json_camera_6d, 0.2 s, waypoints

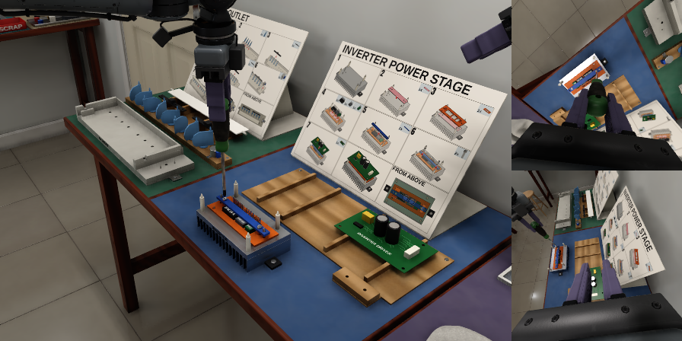R 329 -179 728, -46 24 86, 80 -31 52, 22. L -63 -108 867, 2 86 52, 17 -51 84, 31. Base. Camera 601, -1 -86 -51
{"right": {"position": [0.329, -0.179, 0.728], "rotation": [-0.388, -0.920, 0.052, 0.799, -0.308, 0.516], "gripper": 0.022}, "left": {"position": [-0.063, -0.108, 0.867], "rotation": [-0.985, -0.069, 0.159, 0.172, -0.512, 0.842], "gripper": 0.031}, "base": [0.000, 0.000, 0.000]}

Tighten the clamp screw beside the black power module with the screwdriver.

{"right": {"position": [0.329, -0.179, 0.728], "rotation": [-0.390, -0.919, 0.054, 0.799, -0.308, 0.516], "gripper": 0.022}, "left": {"position": [-0.063, -0.108, 0.867], "rotation": [-0.945, 0.186, -0.270, -0.327, -0.488, 0.809], "gripper": 0.022}, "base": [0.000, 0.000, 0.000]}
